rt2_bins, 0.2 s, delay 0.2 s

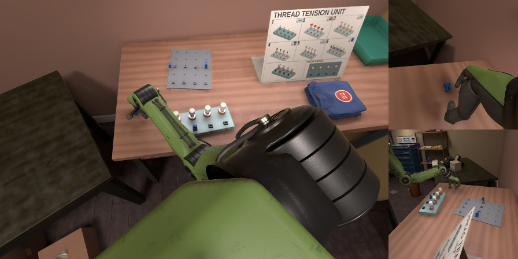R 592 -142 14, 0 -1 -100, 100 6 0, 24, tips 16 20 106, 16 74 107, 6 43 74, -10 41 66. Base. Head -40 62. Camera 99 -42 680, 36 -30 -88, -64 -77 0

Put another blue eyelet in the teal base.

0 130 129 128 112 125 150 192 128 128 128 128 128 129 128 128 128 128 128 128 128 128 128 128 128
